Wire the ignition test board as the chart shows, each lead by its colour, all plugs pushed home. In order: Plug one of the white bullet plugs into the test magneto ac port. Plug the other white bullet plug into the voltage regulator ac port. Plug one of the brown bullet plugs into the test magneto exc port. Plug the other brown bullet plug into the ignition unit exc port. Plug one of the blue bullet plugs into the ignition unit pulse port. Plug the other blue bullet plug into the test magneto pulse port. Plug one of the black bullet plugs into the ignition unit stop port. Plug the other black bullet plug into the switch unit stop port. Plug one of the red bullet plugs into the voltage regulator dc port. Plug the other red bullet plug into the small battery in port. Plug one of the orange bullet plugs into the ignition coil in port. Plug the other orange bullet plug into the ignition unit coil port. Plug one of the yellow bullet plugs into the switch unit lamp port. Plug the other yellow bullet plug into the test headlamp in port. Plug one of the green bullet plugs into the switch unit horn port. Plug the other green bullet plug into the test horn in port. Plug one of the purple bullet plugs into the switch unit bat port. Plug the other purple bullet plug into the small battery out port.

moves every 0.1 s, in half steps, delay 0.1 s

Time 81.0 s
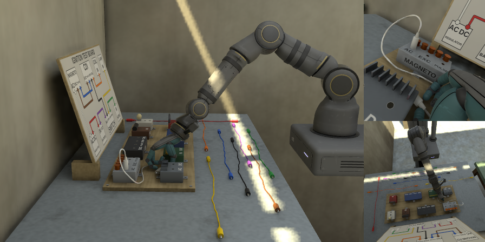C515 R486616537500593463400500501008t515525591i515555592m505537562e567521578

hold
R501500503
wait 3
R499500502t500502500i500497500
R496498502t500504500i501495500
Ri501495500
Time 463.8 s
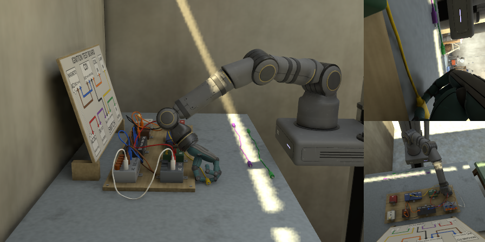C515 R521618522508585448599500515003t515526590i515546592m505537553e558540557

R500496500t501511494i503487492
R500492500t501513493i503486491
R499488502t501508496i502490494
R501482503t500505497i501493496
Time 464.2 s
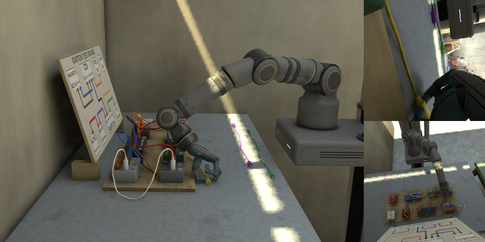C515 R521618522508585448599500515003t515526590i515546592m505537553e558540557

R501478503i501493496
R501474503
R500474500
R500480500
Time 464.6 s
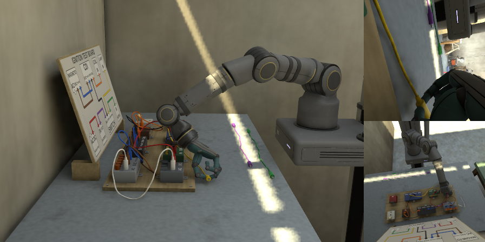C515 R521615522508585448599500515003t515526590i515546592m505537553e559538557

hold
hold
hold
R501498503
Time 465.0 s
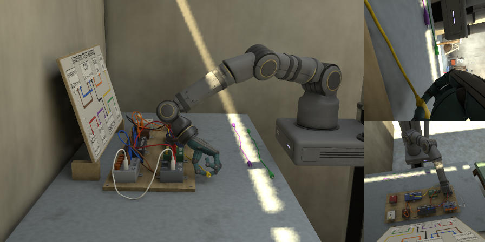C515 R521613521508585448599500515003t515526590i515546592m505537553e559537557

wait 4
R502494501
R515470507
R529448514502502501500
R558452525511510502500e550406484
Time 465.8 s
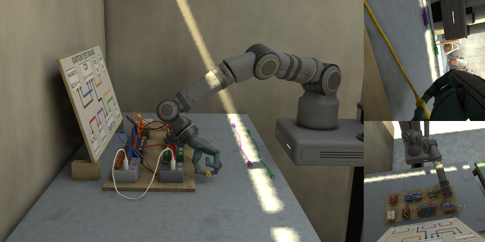C515 R521612522508585448599500515003t515526590i515546592m505537553e559536557

R578478533521520501500t500506497i502492496
R577526532525526502500t500508496i502490494
R559560526525526502500t501509495i502489493
R534570517519518500500t501511494i501488492
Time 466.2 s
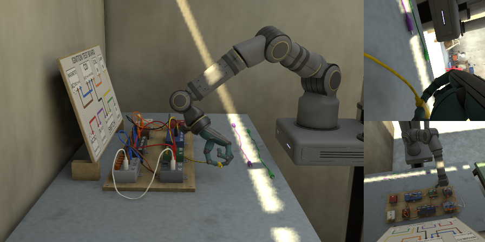C515 R531608526503589454600500507003t515526590i517546593m505537553e567522555

R516558508t502512494i502486491
R507536504t501508496i502490494
Rt501505497i501493496
hold
